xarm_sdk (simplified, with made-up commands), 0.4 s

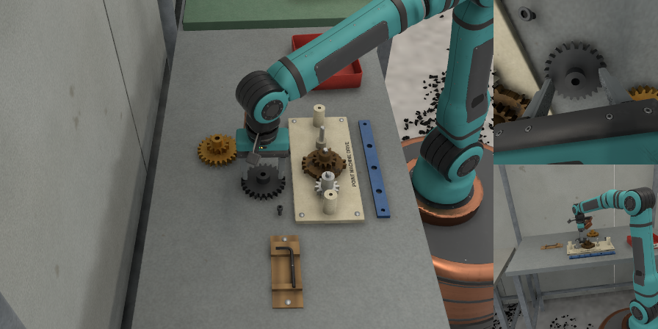R 576 363 37, 0 0 -100, 99 13 0, 70. Camera 469 1198 971, 11 -67 -73, -99 -13 -4
arm.set_servo_cartesian([575.6, 362.9, 36.9, 179.7, -0.1, 97.3])
arm.set_gripper_position(539)

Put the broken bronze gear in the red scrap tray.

arm.set_servo_cartesian([566.7, 360.2, 95.5, 179.7, -0.1, 97.3])
